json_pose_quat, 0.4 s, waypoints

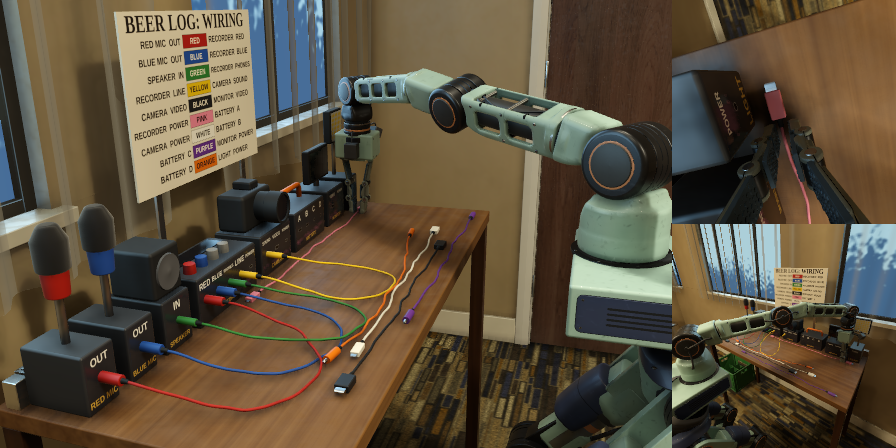R 614 -428 25, 3 -5 -100, -100 0 -3, 14. Base. Camera 87 1077 480, 35 -89 -30, -93 -35 -3
{"arm": {"position": [0.614, -0.428, 0.025], "rotation": [0.009, 0.705, -0.708, 0.029], "gripper": 0.014}, "base": [0.000, 0.000, 0.000]}

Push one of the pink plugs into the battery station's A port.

{"arm": {"position": [0.614, -0.428, 0.020]}}
